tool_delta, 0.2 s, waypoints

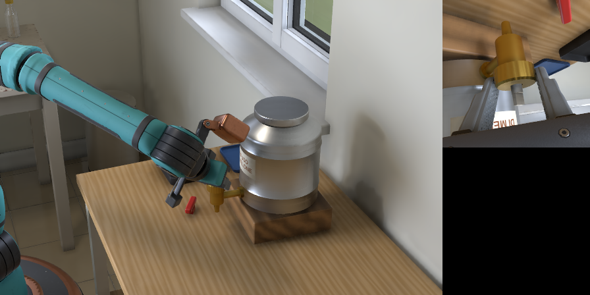R -17 871 1394, 32 71 63, -89 0 45, 43. Camera 1843, 0 49 87, 100 1 0

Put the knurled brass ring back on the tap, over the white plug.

R502501498500500500490
